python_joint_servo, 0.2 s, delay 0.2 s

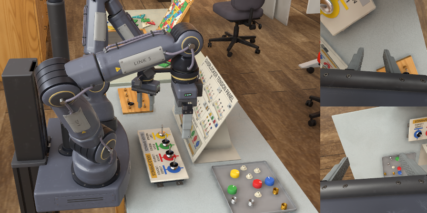R joints -50 -16 -38 90 -31 106 6, 300 -351 1269, 0 0 -100, 0 100 0, 110. L joints 5 6 -14 139 -32 33 67, 266 291 960, 0 -1 -100, -86 52 0, 42. Torso joints 577. Base. Camera 118 -1280 1839, 12 87 -49, 99 -12 1
right.servo_j([-0.875, -0.280, -0.668, 1.568, -0.533, 1.843, 0.099])
right.gripper.move(0.110)
left.servo_j([0.090, 0.105, -0.237, 2.418, -0.567, 0.584, 1.176])
left.gripper.move(0.042)
torso.move(0.577)
base.move(0.000, 0.000, 0.000)

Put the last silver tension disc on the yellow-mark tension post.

left.servo_j([0.299, 0.096, -0.392, 2.349, -0.471, 0.521, 1.026])
